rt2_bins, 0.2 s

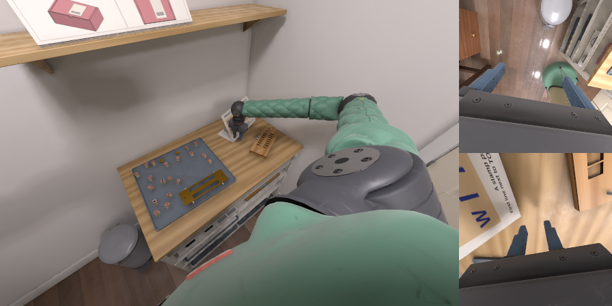R 655 -543 79, 0 0 -100, -97 -25 1, 33. L 522 506 284, 0 0 -100, 0 -100 0, 110. Base. Head -38 49. Camera 119 -48 782, 51 -40 -76, -62 -78 0

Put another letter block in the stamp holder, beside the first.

0 138 169 128 129 127 120 179 128 128 128 128 128 128 0 128 128 128 128 128
